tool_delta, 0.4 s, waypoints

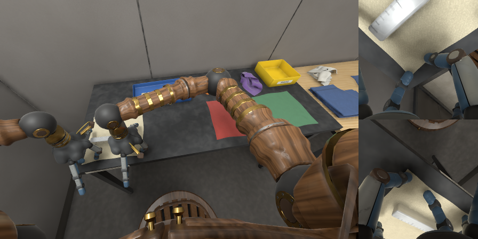R -219 631 262, 0 100 0, -100 0 -4, 40, tips 0 -30 179, 146 0 158, 0 29 179, -146 0 158. L -420 631 230, 0 100 -1, 96 0 27, 40, tips 0 30 179, 146 0 157, 0 -30 179, -146 0 157. Base. Head -10 54. Camera 653, 0 81 59, 100 0 0

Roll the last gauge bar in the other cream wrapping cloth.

R500499501500500500501t500499500i500500500m500500500r500500500 L500499502500500500501i500500500m500500500r500500500 B500500500
